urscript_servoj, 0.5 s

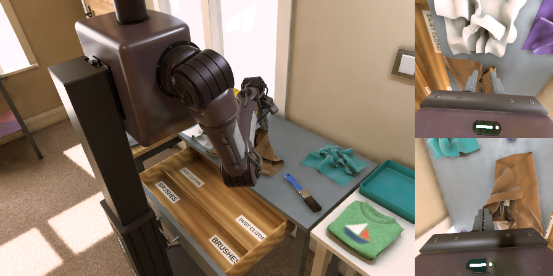R joints 13 4 -40 96 7 -90 -57, 489 -8 923, 29 0 -96, -96 0 -29, 2. L joints 26 40 -43 102 -80 -39 33, 419 149 887, 10 -18 -98, 99 0 10, 28. Torso joints 847. Base. Camera -241 -683 1613, 45 67 -59, 78 -61 -10
servoj([0.2218, 0.0703, -0.6993, 1.6814, 0.1299, -1.5760, -0.9969]) # right
rq_move(251) # right
servoj([0.4567, 0.7032, -0.7577, 1.7767, -1.3987, -0.6789, 0.5798]) # left
rq_move(190) # left
set_torso([0.847])
set_base([0.000, 0.000, 0.0000])

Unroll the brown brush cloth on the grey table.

servoj([0.3488, -0.0526, -0.5499, 1.3751, -0.0545, -1.4853, -0.9632]) # right
rq_move(247) # right
servoj([0.4565, 0.7032, -0.7579, 1.7776, -1.3994, -0.6794, 0.5811]) # left
set_base([0.000, 0.000, -0.0001])
